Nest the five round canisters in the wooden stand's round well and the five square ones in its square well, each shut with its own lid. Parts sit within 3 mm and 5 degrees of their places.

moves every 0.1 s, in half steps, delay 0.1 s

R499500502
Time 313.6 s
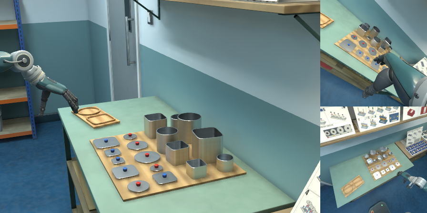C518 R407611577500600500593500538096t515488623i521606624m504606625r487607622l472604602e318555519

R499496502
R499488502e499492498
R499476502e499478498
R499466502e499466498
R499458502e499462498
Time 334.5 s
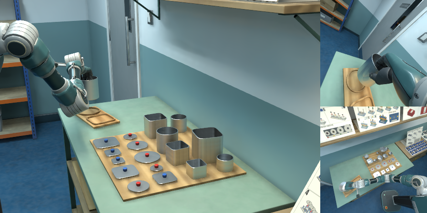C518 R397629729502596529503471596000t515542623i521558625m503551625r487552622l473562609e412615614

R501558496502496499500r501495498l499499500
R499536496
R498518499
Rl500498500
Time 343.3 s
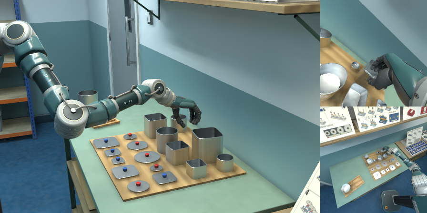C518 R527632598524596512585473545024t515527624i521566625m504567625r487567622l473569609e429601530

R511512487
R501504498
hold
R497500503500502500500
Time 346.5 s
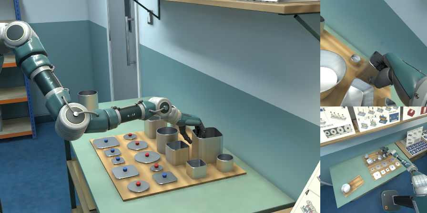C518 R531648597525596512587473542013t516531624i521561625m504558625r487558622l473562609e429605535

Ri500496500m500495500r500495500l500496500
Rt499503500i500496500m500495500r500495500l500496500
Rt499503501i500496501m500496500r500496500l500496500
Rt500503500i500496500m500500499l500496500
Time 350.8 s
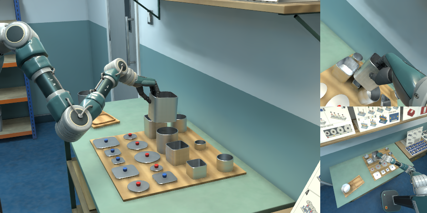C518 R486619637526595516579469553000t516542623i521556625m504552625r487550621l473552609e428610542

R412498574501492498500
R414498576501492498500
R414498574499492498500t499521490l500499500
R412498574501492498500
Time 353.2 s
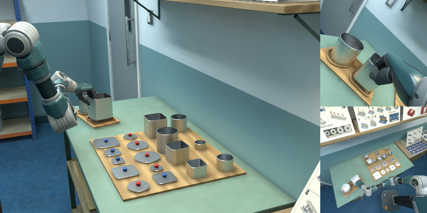C518 R410644705527593525561464570000t516542623i521556625m504552624r487550621l473552608e405625597

hold
hold
Rt498520491m500492495l501500500
R498496494
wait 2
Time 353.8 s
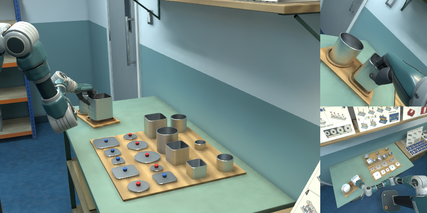C518 R410643705527593525561464570000t515542623i521556625m503552624r487550621l473552609e405625597

hold
R498498499502500499500
R495502497504502499500
R494506493506502498500
R494506493t498519492i499484493r501499500l499500500
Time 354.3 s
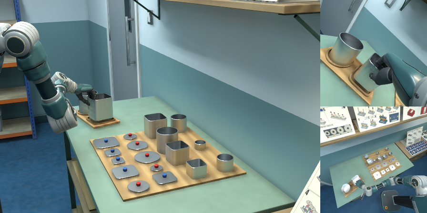C518 R410644704527593526562463569000t515542623i521556625m503552624r487550621l473552609e404625596

R497506497
R498508499502500499500
R498508499
R498506499
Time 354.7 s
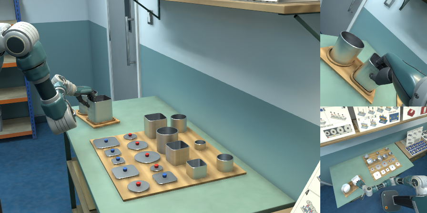C518 R409646704527592527562462568000t515541623i521555625m503552624r488550621l472553609e404625595

R497506497
hold
R498500499
hold
R498498499
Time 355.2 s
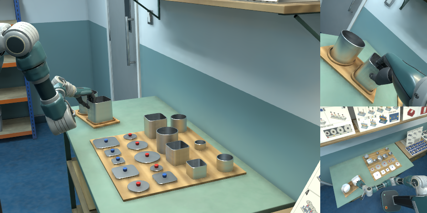C518 R409648704527592528562462568000t515541623i521555625m503552624r488550621l472553609e404626594

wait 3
Rt499520491r500498499l500498500
hold
R499498498500500500500t499517493i499486494m502493496
Rt500507498i500494498m501497499r500499500l500500499
Rt500499500i501500500m499500500r500501500l500501500
Rt500499500i501501500m499501500r500502500l500502500
Rt499498500i500502500m499502500r500503500l500503500
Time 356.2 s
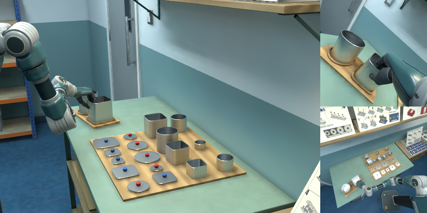C518 R409648704526593527562462568000t515540624i521556625m503552625r488550622l472552609e404626594

Rt499498500i499502500m500503500r500503500l500504500
Rt499495500i500504500m500505500r500505500l500506500
Rt500489500i500510500m500511500r500513500l500511500
Ri500508500m501510500
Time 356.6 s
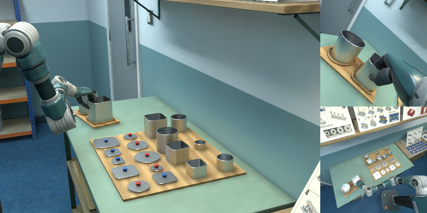C518 R409648704527592527562462568005t515537624i520559625m503556625r488554621l472556609e404626594

Ri500504500r500509500l500509500
Rr500504500
hold
hold
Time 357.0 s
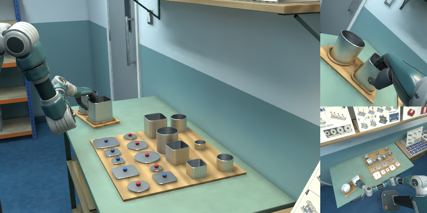C518 R409648704527592527562462568023t515528624i521566625m504566625r488566621l472568609e404626594

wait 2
R498486499
R498470499
R498452499
R498442499
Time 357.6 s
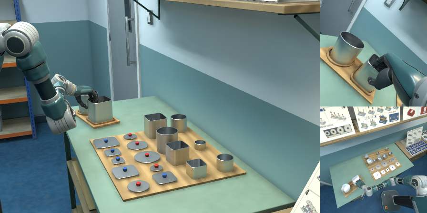C518 R409645704527592527562462568023t515527624i521566625m504566625r488567621l472568609e404625595

R498448499
R499462498
R499480498
R498490499
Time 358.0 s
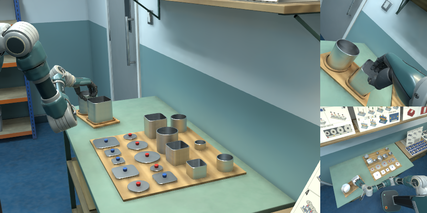C518 R409635704527592527562462568023t515527624i521566625m504566625r488567621l472568609e404625598

hold
hold
hold
Rt503501501i501505501m500502501
Rt522507500i503522501m500516505r499506502l500501500
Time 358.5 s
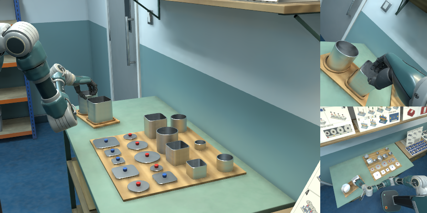C518 R409634704527592527562462568023t515527624i521566625m504566625r488567621l472568609e404624598

Rt543528489i507552491m500544504r497521503l495512500
Rt548546473i511567474m501572486r493553495l487532494
Rt531550465i510551474m502566475r491565480l482545482
R499498496t512535473i506526480m502546471r493551475l484539476
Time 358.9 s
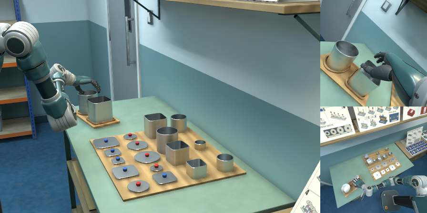C518 R409634704527592527562462568051t565560609i530627612m504624624r483605623l464591607e404624598

Rt500519485i503512487r496526480l491521483
Rt499506495m501509490r498513485l496511488
Rt498503499
Rt499502499i500500499m500501499r500498503l500499500
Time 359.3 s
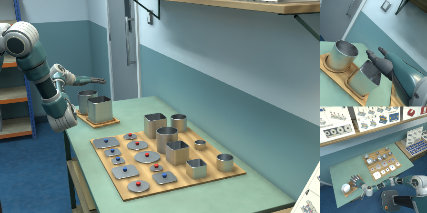C518 R409634704527592527562462568049t569586587i534646594m506656599r477645596l451622584e404625598

R504492491498500501500t500501499i499494507m500494507r501493509l502493508
R513480480499500502500i498489512m500488513r502489512l502491509
R533478459497500505500i498489512r501491509l501495505
R552482437494502508500i499495505m500495504r501497503l501496504e547496457
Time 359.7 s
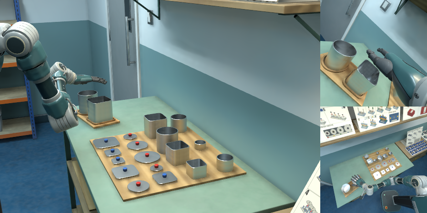C518 R412631701525593527563463569041t569587587i533638602m506648608r478638605l453616591e405624597

R565490423490502511500i500500499m499500500r500501499l500499501
R568496418488500511500t499501500i500499500m500498501r500500499l501498502
R569498416487500514500t497502499i500497503m500495504r500498501l501498502
R569500416487500514500t496503499i499494505m500494505r500496503l501497503
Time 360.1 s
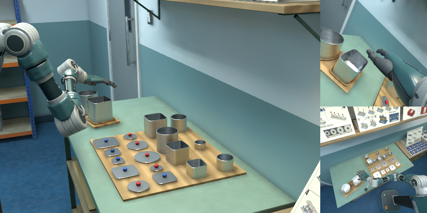C518 R426630685518596520565473571037t569588587i532635605m506645611r479636606l454613593e415623585

R570500418487500514500t501499500i500499501m500499501r500499501l499500500
R570500418485502514500m500501500l499501499
R571500416486502516500e541472434
R571500416486500516500
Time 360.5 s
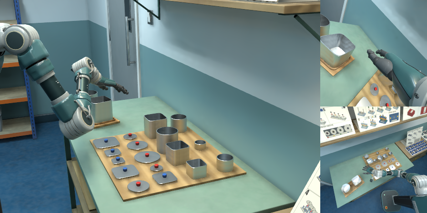C518 R441630667507599510568488572035t568588586i532632607m506642613r479634608l453613594e424620570

R571500416486500516500
R570500418484502517500
R568500420485502514500
R565502423487500514500
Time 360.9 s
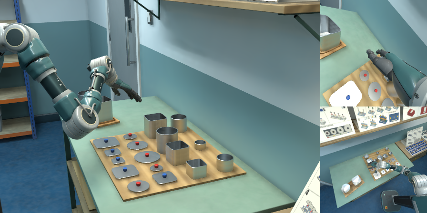C518 R456630649495600499569504572035t569587587i532633607m506642613r479634608l453613594e430614557

R551502435488500511500
R537500453490502509500
R520500474
R508500490498500501500
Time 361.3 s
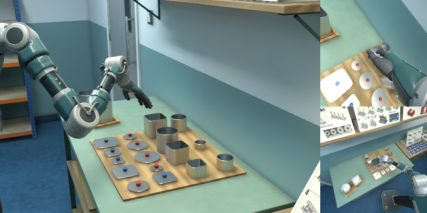C518 R466631636487599492568515571035t569587587i532633607m506642613r479634608l453613594e433610550

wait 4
R498500501
hold
hold
Rt502498501m499502498l504500501
Rt501492505m498493505l508498503
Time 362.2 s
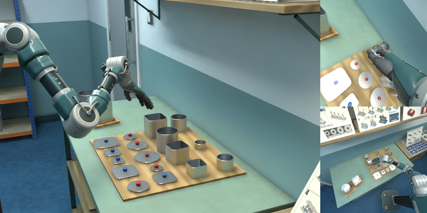C518 R467631636487599491568515572035t569587587i532633607m506642613r479634608l453613594e433609549

Rt500493504m498488508l508498503
Rt505489505l505492506
Rt517474507m499488507l495489506
Rt517474507m500487506l496489506
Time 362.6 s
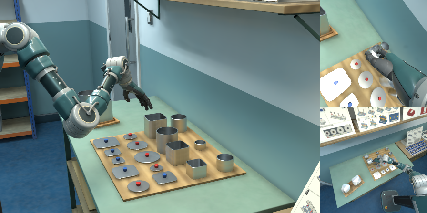C518 R467631636487599491568515572038t570580591i532633607m504632620r479634608l461610598e433609549

Rt514472505m500487506l496489505
Rt508470504m500487505l497489504
Rt504473504m500489503l498489504
Rt503475502l500489503
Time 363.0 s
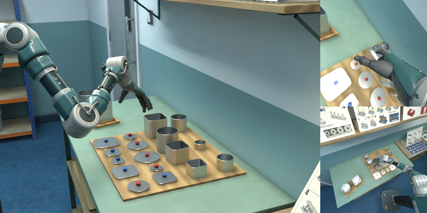C518 R467631636487599491568515572064t589546599i532633607m503617627r479634608l456595605e433609549

Rt500475501m500495501l502490503
Rt498473500m500495500l503490502
Rt496473500m500495500l504490502
R510498489497500503500t496473496m500496500l504490501
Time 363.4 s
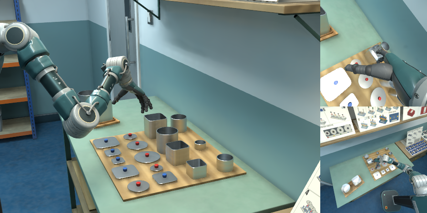C518 R467631636487599491568515572092t590514602i532633607m503608629r479634608l457582609e433609549

R523498476496498507500t494474495m500496500l504490500
R540500455492500510500t491477497m500496500l503490500
R552500439490500511500m500496499l503490499
R562502428490500511500t491492502m500497499l504491499
